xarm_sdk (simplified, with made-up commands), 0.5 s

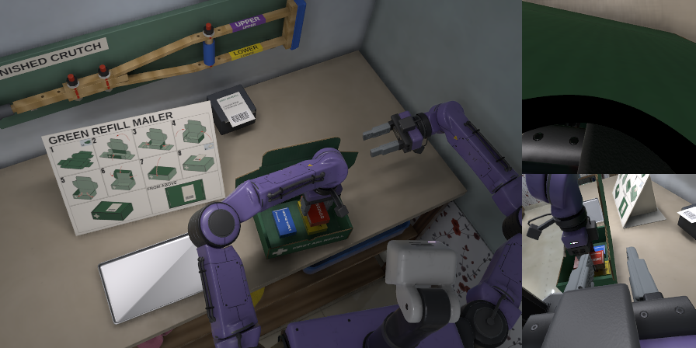R 574 -170 1018, -9 96 -26, 100 9 0, 44. L 484 -19 870, 0 1 -100, 10 -99 -1, 53. Base. Camera -110 333 2110, 50 -15 -85, -19 -98 7
right.set_servo_cartesian([573.6, -169.9, 1017.9, -179.9, -75.2, 95.2])
right.set_gripper_position(400)
left.set_servo_cartesian([483.7, -19.4, 869.9, -179.5, 0.1, 5.7])
left.set_gripper_position(477)
base.move(0.0, 0.0, 0.0)

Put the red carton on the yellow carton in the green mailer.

right.set_servo_cartesian([573.3, -169.2, 1018.3, -180.0, -75.2, 95.3])
left.set_servo_cartesian([484.8, -19.3, 844.8, -180.0, -0.2, 5.7])
left.set_gripper_position(456)
